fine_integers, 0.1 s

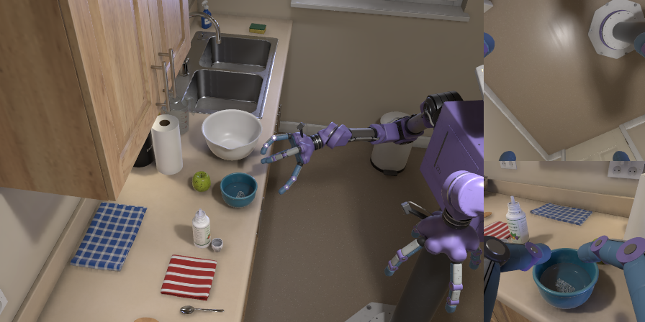R 639 -294 174, 95 24 -19, 5 -72 -69, 142, tips 0 -35 179, 35 0 179, 0 127 170, -127 0 170. L 329 363 384, 0 0 -100, 0 -100 0, 195, tips 0 110 179, 110 0 179, 0 -110 179, -110 0 179. Camera 888 1013 1376, -8 -73 -67, -99 10 2
63941,-29352,17427,-19585,5374,-14573,14202,0,-3488,17911,3480,-1,17898,0,12674,17015,-12669,-2,17018,32857,36344,38399,-31412,2,2,19540,0,10979,17881,10987,0,17877,3,-10987,17877,-10987,-4,17877

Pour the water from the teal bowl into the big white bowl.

63923,-29362,17427,-19604,5356,-14584,14237,0,-3515,17915,3442,-1,17907,0,12675,17011,-12675,-2,17011,32857,36345,38405,-31416,1,-2,19540,0,10979,17881,10987,0,17877,3,-10987,17877,-10987,-4,17877
